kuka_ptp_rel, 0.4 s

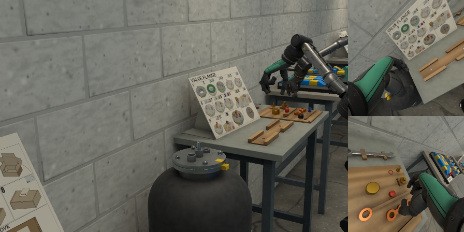R joints 120 26 -124 97 -108 75 -70, 565 -129 83, -1 0 -100, 80 -60 -1, 22, tips 17 21 106, 17 72 107, 6 43 74, -9 40 65, -21 39 60. L joints 136 114 -97 137 81 -91 31, 339 399 231, 0 -1 -100, -99 -17 1, 44, tips 15 -17 125, 24 -76 125, 6 -77 125, -10 -40 66, -22 -39 60. Torso joints 251. Base. Camera -536 1810 567, 70 -67 -26, -70 -71 -3

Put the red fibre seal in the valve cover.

R: PTP_REL {A1 -9.56, A2 -9.33, A3 1.40, A4 -25.87, A5 1.85, A6 -6.24, A7 -12.52}
L: GRIP(44.1)
